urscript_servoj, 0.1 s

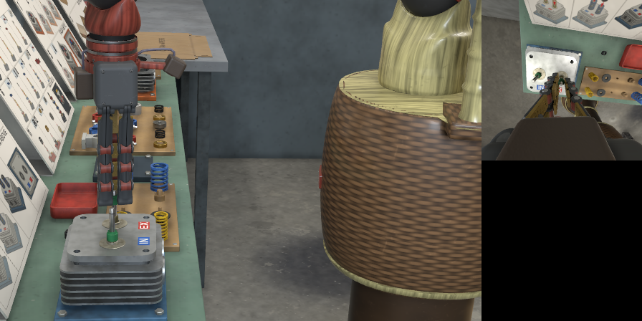R joints -45 29 23 82 0 45 23, 481 457 138, 0 0 -100, 38 -92 0, 12. Torso joints 251. Camera 225 1397 534, 9 -94 -34, -99 -11 5
servoj([-0.7924, 0.5131, 0.4033, 1.4325, -0.0023, 0.7879, 0.3993])
rq_move(231)
set_torso([0.251])

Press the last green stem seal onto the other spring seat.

servoj([-0.7912, 0.5267, 0.4149, 1.4318, -0.0004, 0.7582, 0.3970])
rq_move(243)
